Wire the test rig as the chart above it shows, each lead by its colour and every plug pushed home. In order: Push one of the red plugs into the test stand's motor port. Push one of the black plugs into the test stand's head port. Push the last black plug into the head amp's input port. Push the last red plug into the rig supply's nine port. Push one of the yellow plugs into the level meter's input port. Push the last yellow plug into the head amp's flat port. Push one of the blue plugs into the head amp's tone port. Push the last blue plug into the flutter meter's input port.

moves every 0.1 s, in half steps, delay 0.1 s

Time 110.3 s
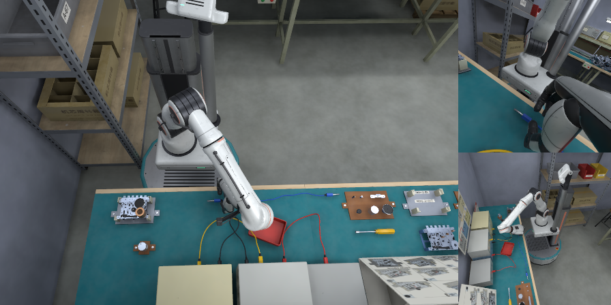C563 R499790340473596502476491597011t524543655i525590656m509562605r486557594l470556585e473690384

R494516500t500503500i500497500
R498506501t500505500i500495500
R499502502
R499504502t500503500i500495500
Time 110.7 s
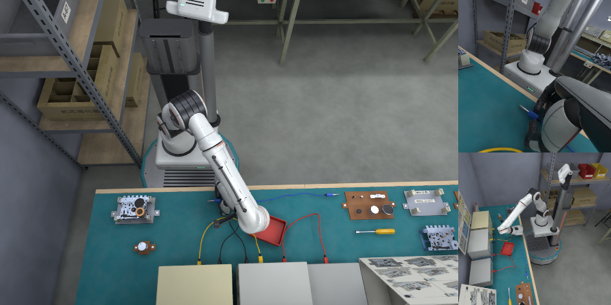C563 R497794339473596502476492597008t524546655i525588657m509562605r486557594l470556585e473690382

Rt500502500i501495500
Ri501495500
Rt500502501i501495500
Rt499503501i500495500
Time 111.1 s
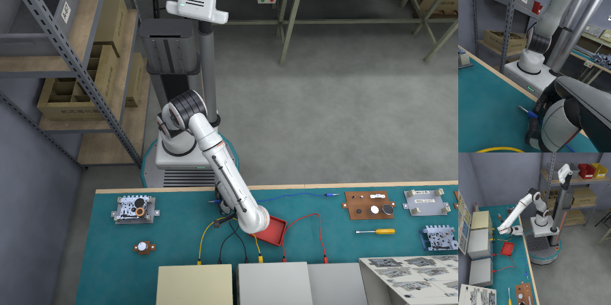C563 R497795339473596502476492597002t525549654i526582657m509562605r486557594l470556585e473690382

Rt500499500i500499499
R497500503t500502498i500496497m500500498r500500498l500500498
R497490503m500500497r500501497l500500497
R499472502t500504499i500495498m500500496r500501497
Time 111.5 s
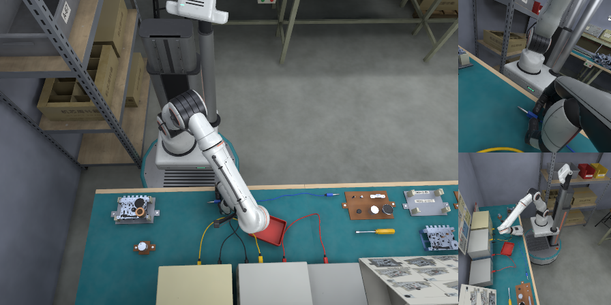C563 R497795339473596502476492597001t525549654i526580657m509562605r486557594l470556584e473690382

R499446502499494498500t500504500i500497500r500501497l501501498
R499428502496488493500t500504499m500500498l501501498
R497412503495480489500t501506498i501496498m500500497r500500497l501501498
R497404503492474488500t501507498i501494498l500500498
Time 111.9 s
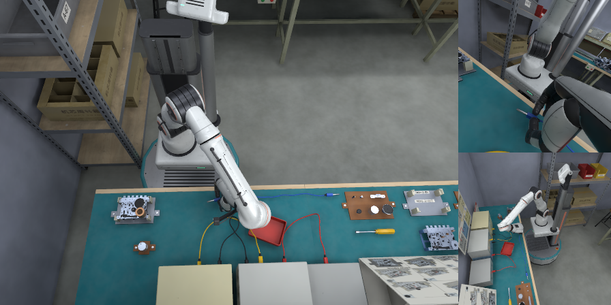C563 R497784339476597499472494596000t524550654i526578657m509562601r486558590l470556581e470687387

R496402501492470486500t501507497i501494497r500500498
R493406498492468488500t501508497i501493497m500500498l500500499
R484418488493468489500t501509496i501492496r500501498
R473436478493468489500l501500499
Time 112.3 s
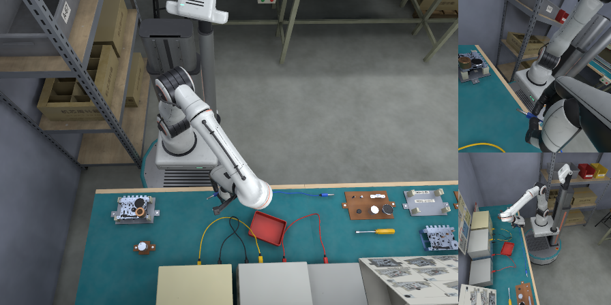C563 R497763339489599490451504587000t524551655i526578657m509562598r486558587l469557579e462681399

R458454462492468492500
R448470448492468492500t501510495i502491495m500500499l501501499
R439486436492466492500
R432496434492466494500t501512495i502490495m500500498r500501498l500501498
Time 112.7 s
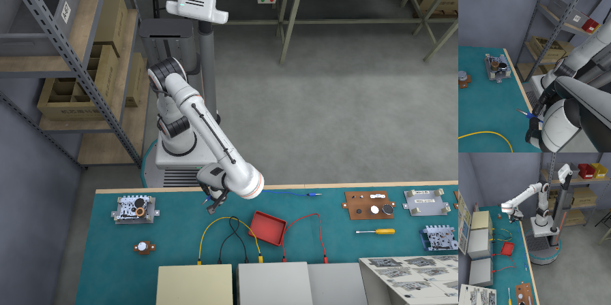C563 R490753330502598483432514572000t524551655i526578657m509562597r486559586l470557578e456679406

R431508432491466496500t502512494i502489494m500501498
R436518435491466496500t502513494
R440532440491466496500i502488493m500500498r499500499
R446542446489466497500t502514493i502487493l501500499
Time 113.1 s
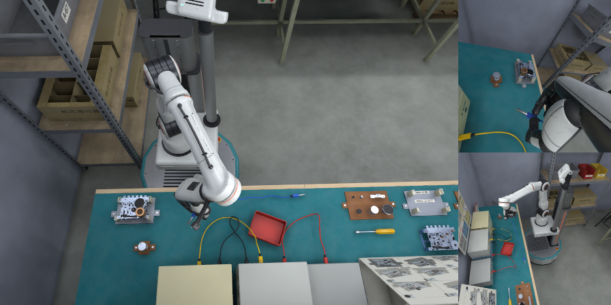C563 R476755315512597480417521551000t525551655i526578657m509563595r486559584l469558576e453679408

R457550456489464499500
R463556464489464499500t502515492i503486492m500500499r500501498
R467566470489466499500
R472572474488466501500t502516492i503485492m500501499l500501499
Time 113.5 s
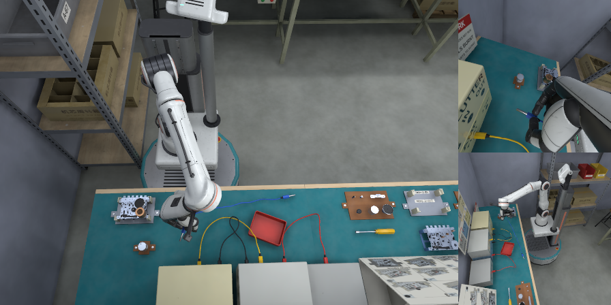C563 R468764306519596479408525529000t524551655i526578657m509562593r485559584l470558576e450678410

R477574477488468503500
R481572483490472503500t502517491i503484491m500501498r500501498l500501499
R487554489492480502500
R490534494494488502500t502518490i502483490l500500499
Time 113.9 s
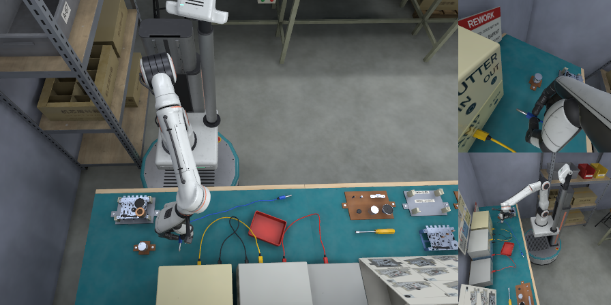C563 R462782299524595478403525501000t525552655i527578658m509563592r486560582l469559574e450678410

R495512497
R498502501498498501500t503519489i499483489m500500499r500501499l500500499
Rt503518490i499484490m500500498r499501498
Rt503513493i500488493m500501497l501501498
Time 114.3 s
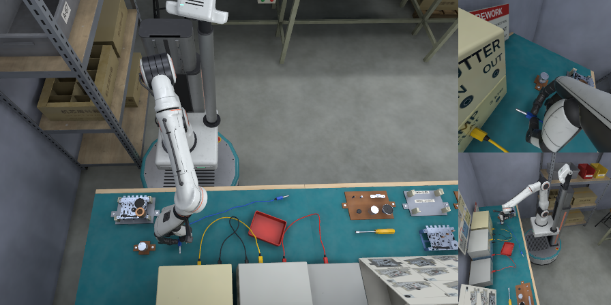C563 R461787298525594478403525494000t524552655i528577658m509564591r486561581l469559573e449678410

Rt502509495i499492495r499501498
Rm500500499
R500500500
Rt503510495m500500501
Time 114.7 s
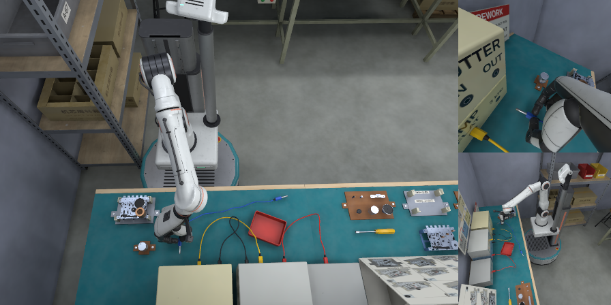C563 R461787298525594478403524494000t524551655i527578657m509565588r485562579l469560572e449678410

Ri501492496m500500501
Rl500499501
hold
hold
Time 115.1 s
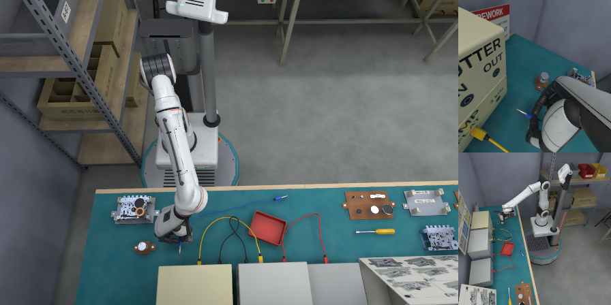C563 R461787298525594478403524494000t524551655i526578658m509564589r485562579l468560572e450678410

hold
R499500488500502500500t503510495r500500501
R499500475
R500500461500502500500
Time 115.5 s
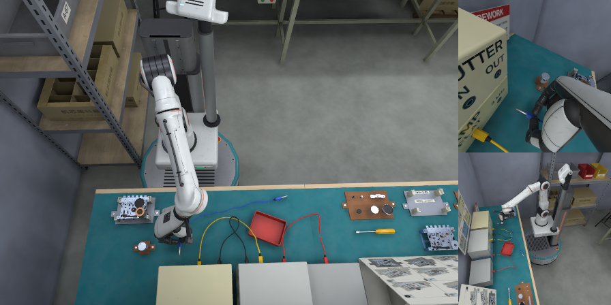C563 R461787296525594477403524495000t524551655i526578658m509564589r485562579l468559572e450678409

R499500451i501493496
R500500454498502501500t503511495i501492496
R500500469t504513493i502490494
R499498482t503515492i502488493
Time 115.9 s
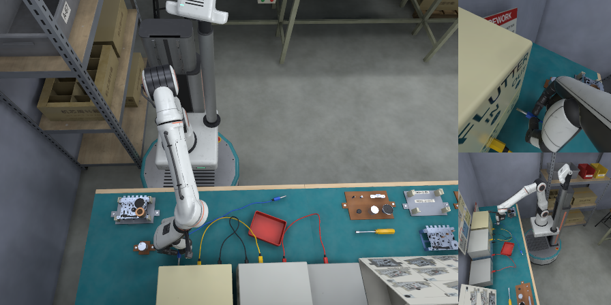C563 R461787287524594477403524496000t525551655i526578658m509564589r485562580l468559572e452680400

R498496486t503514493i502489494r500500499
R500498492t502510495i501493496m500500499l501501499
R499498496t503510495
R499498498m499500500
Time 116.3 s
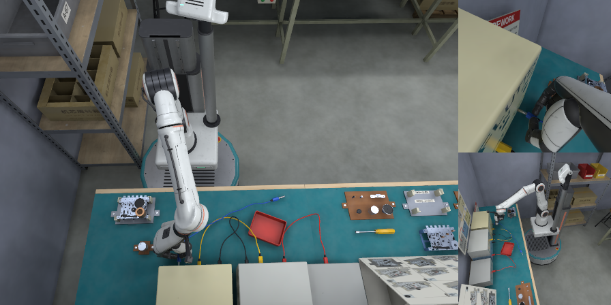C563 R461787284524594477403524496000t525551655i526578657m509564588r485561579l468560572e453681397

Rm500500501l501500500
hold
hold
R498498499
R498498492
